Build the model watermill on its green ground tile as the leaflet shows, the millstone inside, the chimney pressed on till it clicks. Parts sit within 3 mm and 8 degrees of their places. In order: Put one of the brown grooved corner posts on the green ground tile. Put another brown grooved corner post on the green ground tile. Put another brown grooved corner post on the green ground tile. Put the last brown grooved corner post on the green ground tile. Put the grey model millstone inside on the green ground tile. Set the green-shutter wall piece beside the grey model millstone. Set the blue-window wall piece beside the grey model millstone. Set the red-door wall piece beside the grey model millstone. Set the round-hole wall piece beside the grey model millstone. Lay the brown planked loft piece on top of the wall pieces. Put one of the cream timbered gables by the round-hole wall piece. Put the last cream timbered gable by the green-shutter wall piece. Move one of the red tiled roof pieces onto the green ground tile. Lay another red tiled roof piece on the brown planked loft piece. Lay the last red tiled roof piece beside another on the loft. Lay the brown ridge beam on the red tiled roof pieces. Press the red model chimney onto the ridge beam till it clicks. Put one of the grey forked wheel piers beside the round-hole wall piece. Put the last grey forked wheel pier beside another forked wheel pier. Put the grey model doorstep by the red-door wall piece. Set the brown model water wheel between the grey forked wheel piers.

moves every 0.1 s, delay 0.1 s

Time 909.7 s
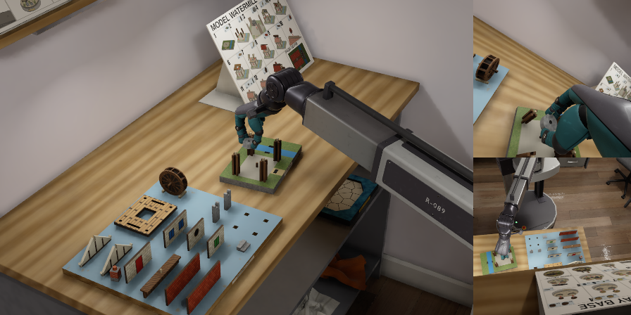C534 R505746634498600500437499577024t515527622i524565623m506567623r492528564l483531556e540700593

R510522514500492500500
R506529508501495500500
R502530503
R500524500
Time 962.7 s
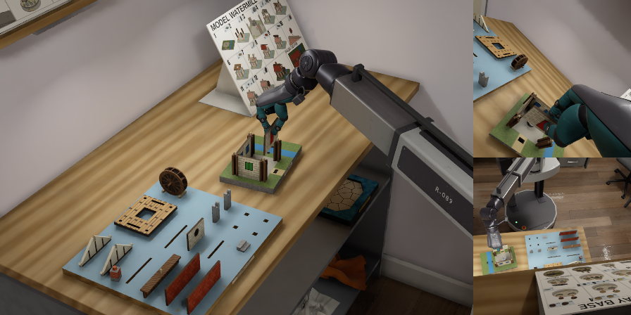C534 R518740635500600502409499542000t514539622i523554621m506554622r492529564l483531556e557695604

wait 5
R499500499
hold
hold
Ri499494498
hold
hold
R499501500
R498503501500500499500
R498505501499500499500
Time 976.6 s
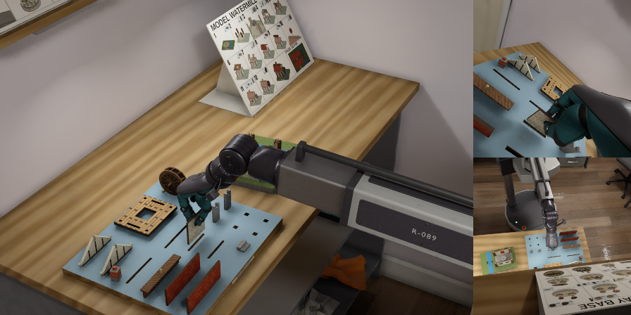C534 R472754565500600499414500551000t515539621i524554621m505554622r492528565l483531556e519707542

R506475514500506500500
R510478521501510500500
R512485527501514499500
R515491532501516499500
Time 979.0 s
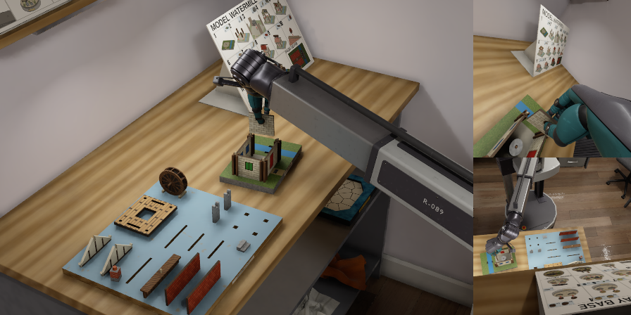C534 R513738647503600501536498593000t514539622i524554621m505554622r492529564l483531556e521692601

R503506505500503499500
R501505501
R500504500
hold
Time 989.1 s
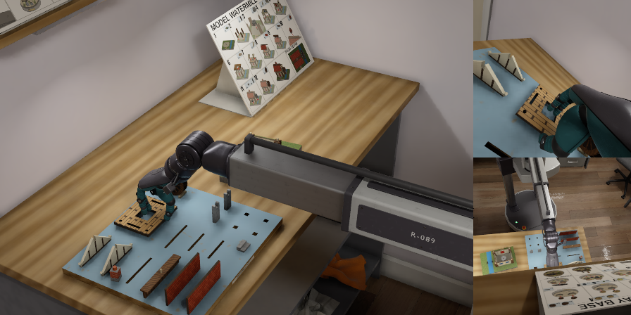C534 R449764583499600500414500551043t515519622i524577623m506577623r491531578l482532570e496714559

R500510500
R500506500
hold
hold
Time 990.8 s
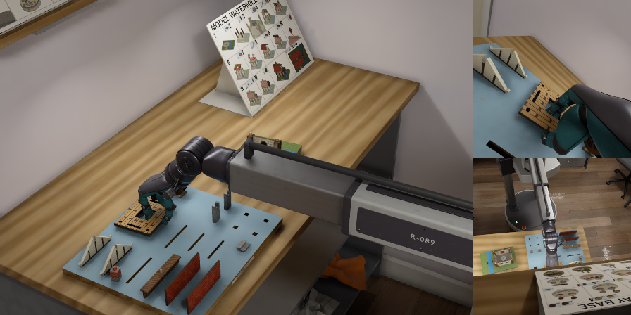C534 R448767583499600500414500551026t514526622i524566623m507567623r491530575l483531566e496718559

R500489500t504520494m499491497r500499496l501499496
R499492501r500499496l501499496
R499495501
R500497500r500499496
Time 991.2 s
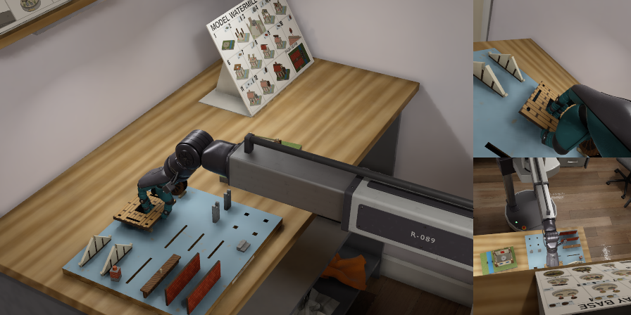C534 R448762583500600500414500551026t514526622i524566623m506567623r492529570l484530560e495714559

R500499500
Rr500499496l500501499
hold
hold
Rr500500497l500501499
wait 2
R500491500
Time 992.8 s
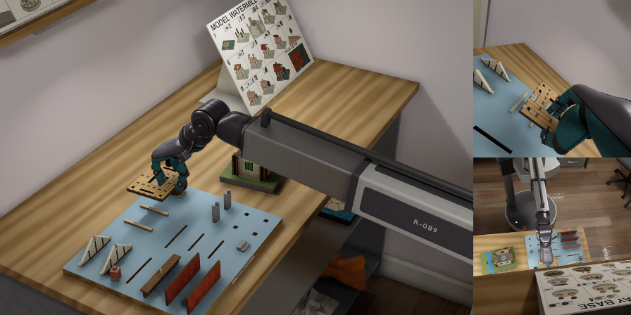C534 R459747591499600500413499550026t515526622i524566623m506567623r492528565l483531556e505700566

R543498534500498500500
R544499534500498500500
R543499534501499500500
R543499534501499500500
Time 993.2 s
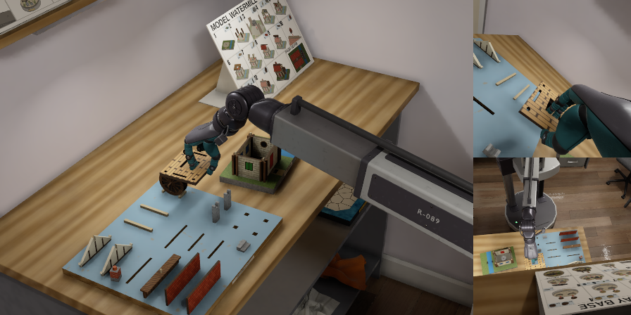C534 R477746605499600501412499548026t515526622i524566623m506567623r492528565l483531556e522700578

R543499534501499499500
R544499534501498499500
R543499534
R543500534500499500500
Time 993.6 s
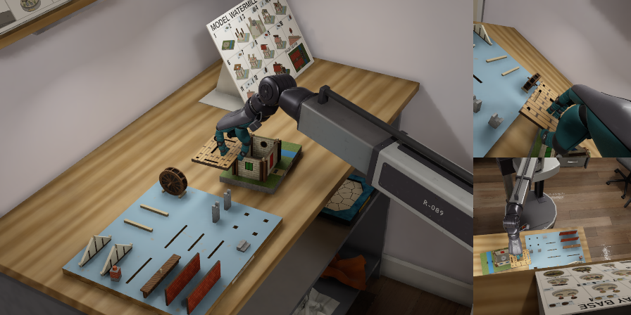C534 R496746619499600502411498546026t515526622i524566623m506567623r492528565l483531556e538700590

R539501531500499500500
R533502525501499500500
R524503519
R514505511
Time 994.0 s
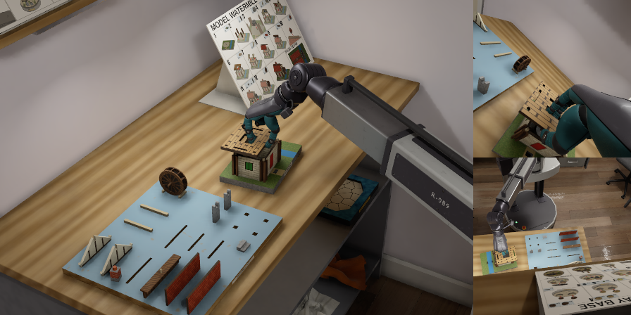C534 R513746632498600502410497544026t515526622i524566623m506567623r492528565l483531556e553700601

R505507505
R501506501
R500504500
hold
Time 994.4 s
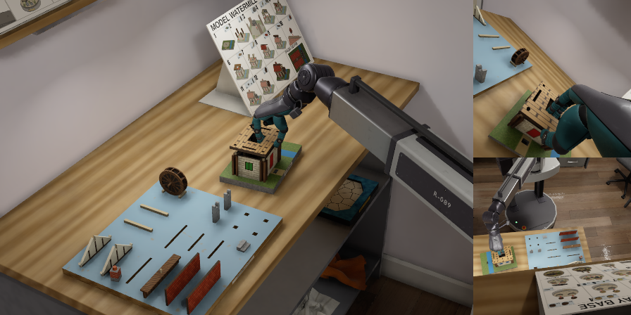C534 R517748635498600503410497544026t515526622i524566623m506567623r492528565l483531556e556702603

hold
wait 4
R499501500500499500500
R499502500500499499500
R499503500499499499500
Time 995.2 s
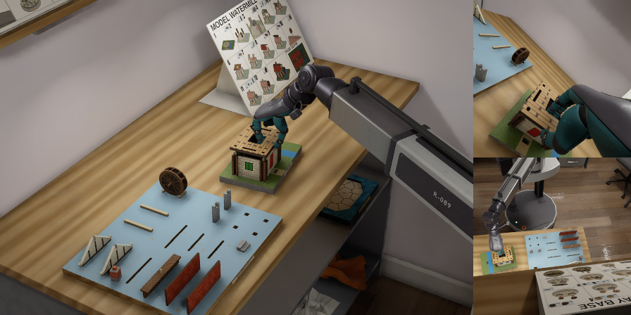C534 R517749635498600503410497544026t515526622i524566623m506567623r492528565l483531556e556703603

R499503499499499499500
R499503500
R499503500
R499503500
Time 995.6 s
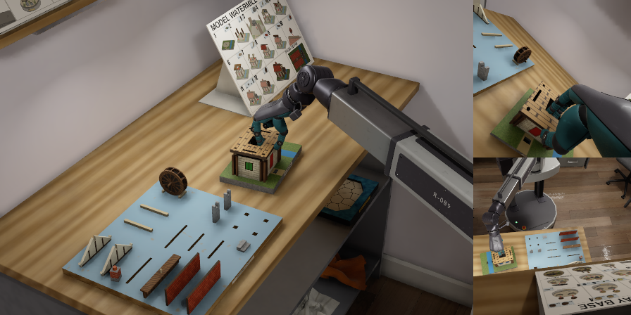C534 R517750635500600502410499543026t515526622i524566623m506567623r492528565l483531556e556703604

R500503499
R500503499
R499503500
R499503500
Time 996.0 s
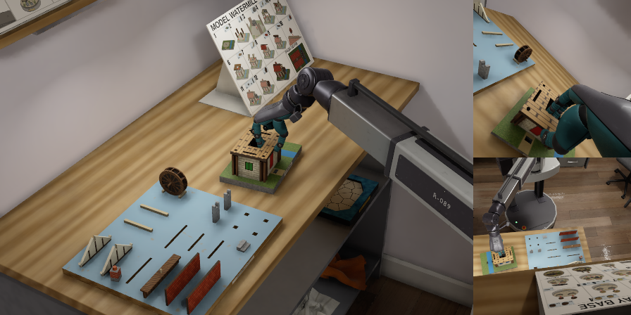C534 R517752635500600502410499543026t515526622i524566623m506567623r492528565l483531556e556705604

R499503500
R499503500
hold
hold
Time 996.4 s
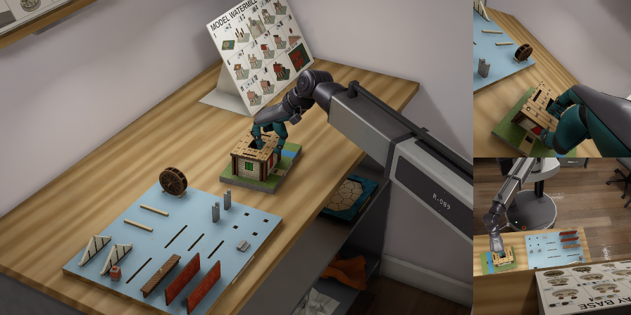C534 R517753635500600502410499543026t515526622i524566623m506567623r492528565l483531556e556706604

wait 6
Rt501511497i499493499m500495498
Rt500501500i500499500m500499500r500500499
Rt500499500i500501500m500501500r500500499
Rr499500500
Rt500499500i500501500m500501500r499500500
Ri500501500m500501500r501500500
Rt500496500i500505500m500505500r501500500
Rt501494500i500508500m500507500r500500503l500500506
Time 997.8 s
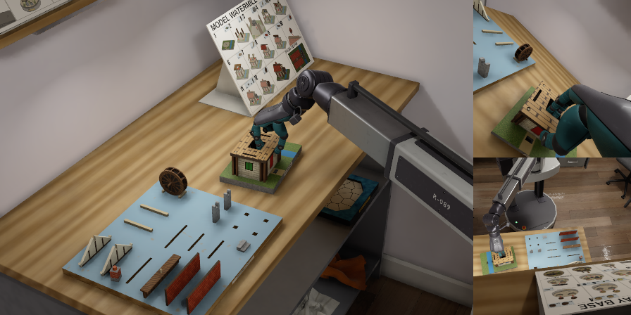C534 R517753635499600502410499543030t514523622i524569623m506569623r492528566l483531556e556706604

Rt501496500i500506500m500505500r499503507l500499507
Rt500499500r499502507l499501507
Rr500501505l499500504
Rr500500504
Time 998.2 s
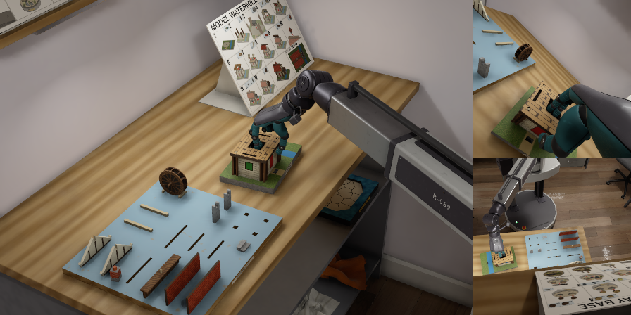C534 R517753635499600502410499543041t515519622i524575623m506575623r492530572l483531562e556706604

Rr500501504l500501506
Rr499502504l500501506
hold
hold
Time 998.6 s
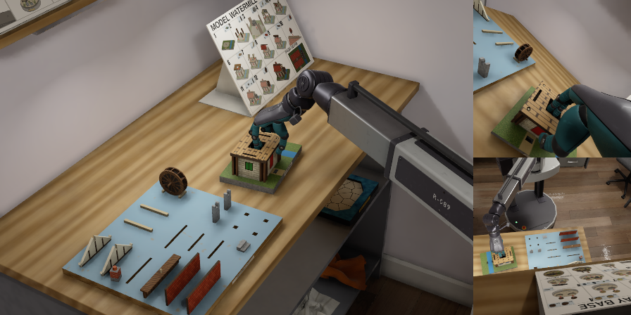C534 R517753635499600502410499543040t515520622i524575623m506575623r491531578l482532569e556706604

Rl500501502
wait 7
R499493500
R499486499
R495485495
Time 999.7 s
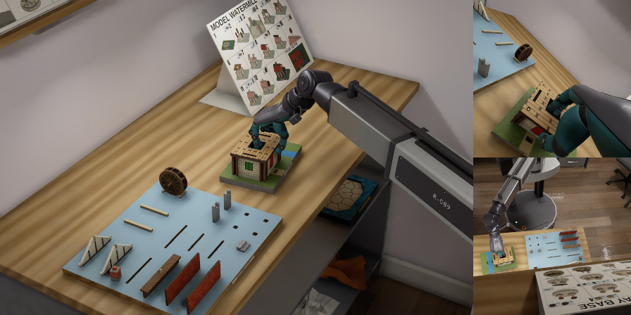C534 R517752635499600502410499543040t515520622i524575623m506575623r491532579l482532570e556705604

R489489490t500503500i500493500m500497500
R480493481t500507500i500490500m500494500
R471496472499501500500t500510500i500490500m500494500
R465499466t500506500m500494500
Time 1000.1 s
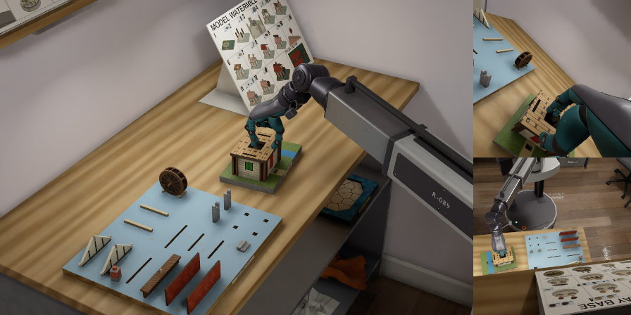C534 R512747631500600502410499543034t515522622i524570624m506572623r491532579l482532570e552701600

R461501464500501500500t500505500m500494500
R460502462500501500500t501503498i499497499m500498499r500499499l501500500
R459503461500501500500t501509497i499495499m500496498r501499496l501499498
R460503462500501500500t500501500i500499500m500499500r500500499l500500501
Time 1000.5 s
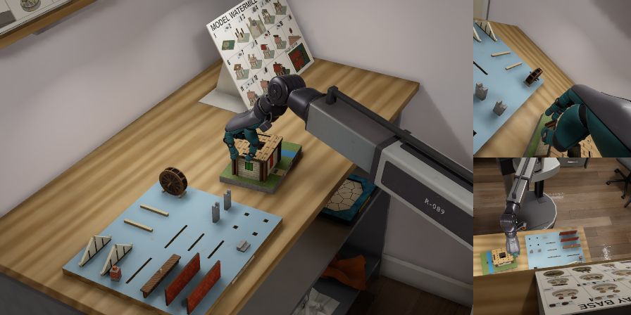C534 R497747616500600501410499544020t515530622i524564623m506565623r491532579l482532570e539701587

R460502462500501500500t500505499i500498500m500496499r500500498l500500499
R460502462499501500500t501509497i499496499m500494498r500499496l501500497
R460503461499501501500t500498501i500502501m500500501r500499500l500501501
R459503461500501501500r500500501
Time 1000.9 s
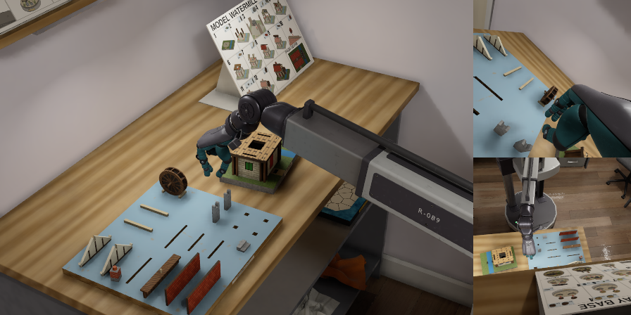C534 R480748600500600501411500546010t516536620i523560622m506562621r491531577l482532568e525702574

R460502462500502500500l500501502
R460502462l500500502
R460503462499501501500
R460503461499501501500
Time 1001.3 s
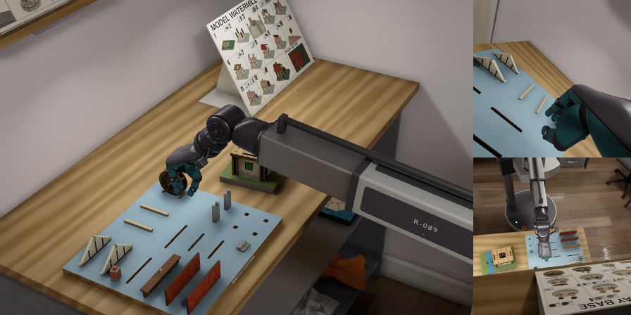C534 R464749584501600501412500548017t515532622i523564623m506564623r491531578l482533570e510702560

R460503461
R460502462500501500500
R461502463
R462503463499501501500
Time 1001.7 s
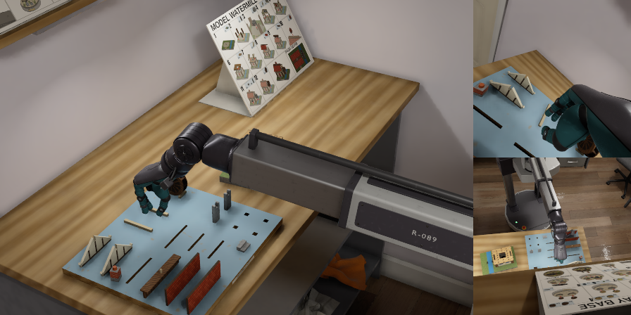C534 R447750568500600500413500549017t515531622i523564623m506564623r491531578l482532570e494703546

R463504464499501501500
R469504471
R477505478500501500500
R487506488
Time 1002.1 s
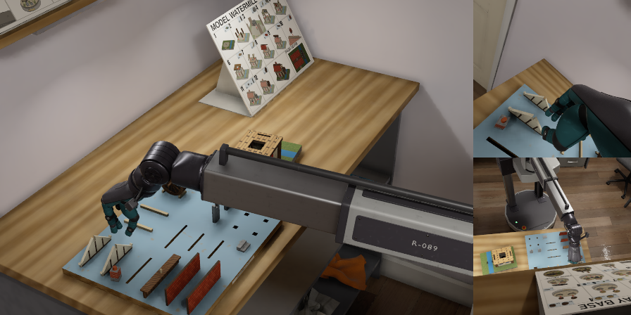C534 R432752553500600500414500551017t515531622i523564623m506564623r491531578l482532570e480704534

R494507494
R499506500
R500504501
R500502501
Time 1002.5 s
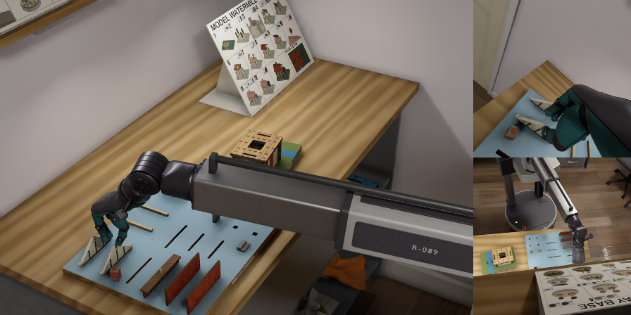C534 R428754550500600500414500551017t515531622i523564623m506564623r491531578l482532570e477707531

hold
hold
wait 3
R501500502
hold
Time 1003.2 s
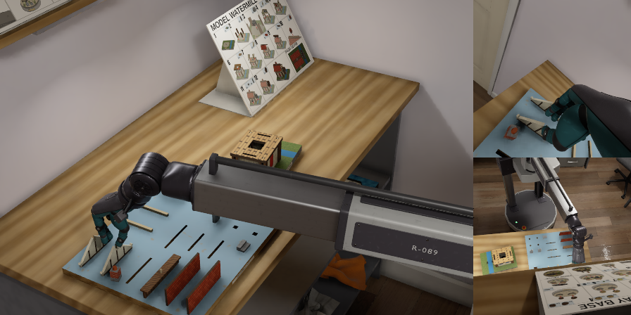C534 R428755550500600500414500551017t515531622i523564623m506564623r491531578l482532570e477707531

hold
hold
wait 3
R501505499
R501511499
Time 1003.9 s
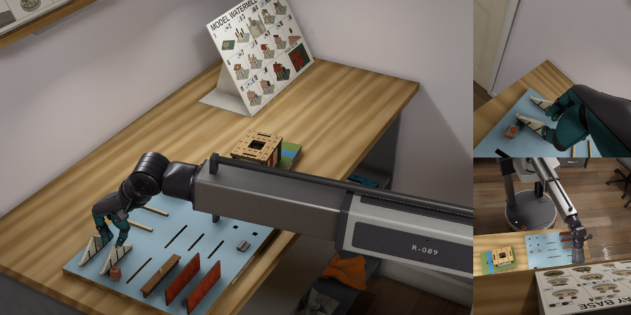C534 R428755550500600500414500551017t515531622i523564623m506564623r491531578l482532570e477707531

R501516499
R500518500
R500516501
R500512501
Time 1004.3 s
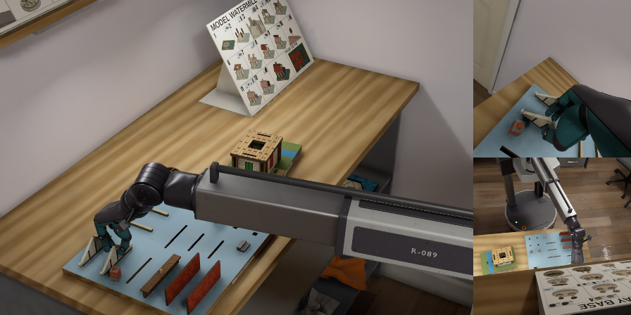C534 R429762549500600500414500551017t515531622i523564623m506564623r491531578l482532570e478712531

R500506501
hold
hold
Rt500505500i500495499m500496500
Rt500506500i500494499m500494500
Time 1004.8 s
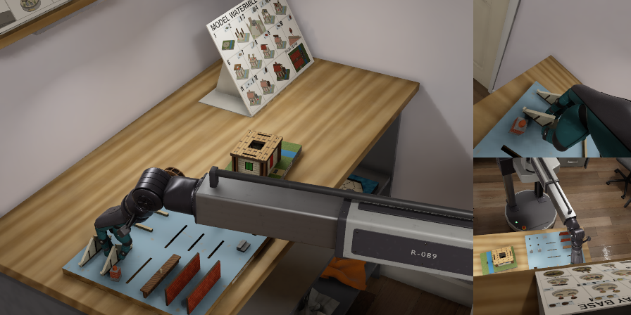C534 R429764550500600500414500551017t515531622i523564623m506564623r491531578l482532570e478715531

Rt500506500m500494500
Rt500505500m500494500
Rt500505500i500496499m500494500
R500500500t500505500i500496499
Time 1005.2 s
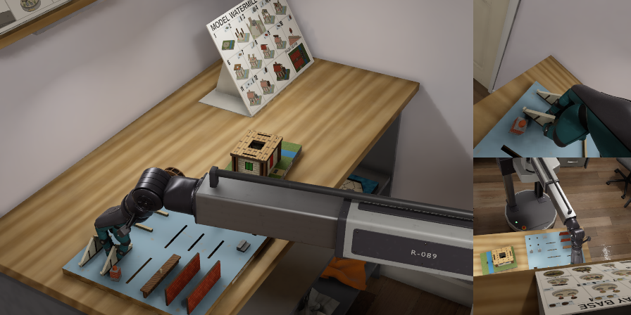C534 R429764550500600500414500551005t515537622i523558622m506557623r491531578l482532570e478715531

Rt500500499i500496499m500499499
Rt500506498i500499500m500496498
Rt501513494i499497499m499492496r500499496l501500498
Rt502520491i498494498m499489495l502499496
